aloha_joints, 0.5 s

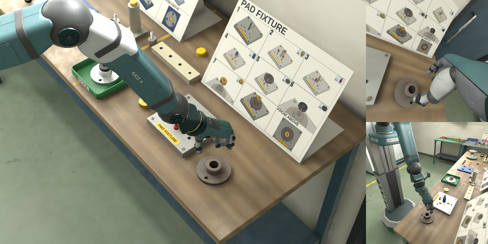R joints 18 69 83 -9 5, 680 -179 108, 2 5 -100, 93 -37 0, 43, tips 16 7 124, 15 86 125, 6 44 74. Torso joints 937. Camera 112 -961 1320, 34 56 -75, 85 -52 -1
[0.309, 1.197, 1.452, -0.152, 0.081, 0.45, 0.016, 0.007, 0.124, 0.015, 0.086, 0.125, 0.006, 0.044, 0.074, 0.937]

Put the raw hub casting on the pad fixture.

[0.315, 1.256, 1.403, -0.161, 0.089, 0.38, 0.016, 0.012, 0.124, 0.015, 0.081, 0.125, 0.007, 0.044, 0.074, 0.937]
